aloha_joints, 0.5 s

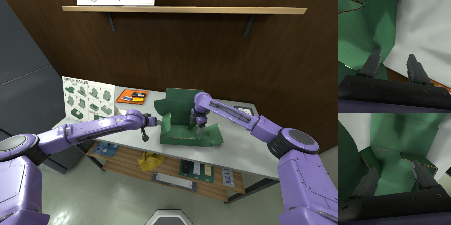R joints 84 36 93 84 -62 -108 -28, 569 -163 80, 2 -2 -100, -94 -34 -1, 75. L joints 87 47 82 108 -106 -54 84, 586 88 94, 55 -36 -75, 17 93 -32, 57. Torso joints 755. Base. Head 0 44. Camera 129 3 626, 72 0 -69, 0 -100 0
[1.525, 0.813, 1.427, 1.876, -1.848, -0.947, 1.458, 0.60, 1.467, 0.622, 1.622, 1.462, -1.075, -1.881, -0.481, 0.79, 0.755, 0.000, 0.000, 0.000, 0.002, 0.767]

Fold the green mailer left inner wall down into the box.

[1.523, 0.802, 1.430, 1.837, -1.801, -0.899, 1.361, 0.64, 1.446, 0.605, 1.618, 1.431, -1.051, -1.883, -0.517, 0.79, 0.754, 0.000, 0.000, 0.000, 0.002, 0.767]
